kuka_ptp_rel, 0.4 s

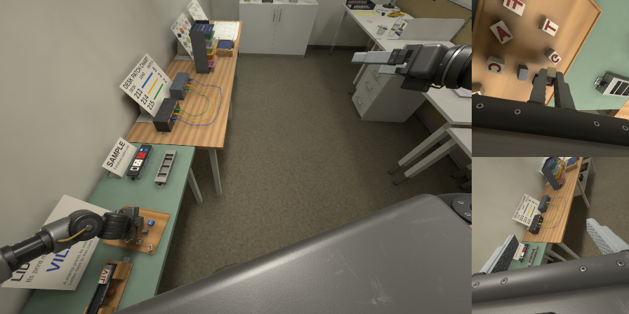R joints 58 118 -45 142 -25 -8 -40, 418 -453 640, 91 18 -36, 4 -93 -37, 110. L joints 47 43 -92 93 -33 -44 13, 484 288 62, 38 -1 -92, 90 -23 37, 13. Torso joints 916. Camera 119 -23 844, 57 -19 -80, -32 -95 0

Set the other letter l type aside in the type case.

R: PTP_REL {A1 0.24, A2 0.34, A3 -0.14, A4 0.19, A5 0.13, A6 0.14, A7 0.05}
L: PTP_REL {A1 0.72, A2 0.81, A3 5.74, A4 -10.69, A5 -2.45, A6 11.81, A7 8.36}
L: GRIP(10.2)
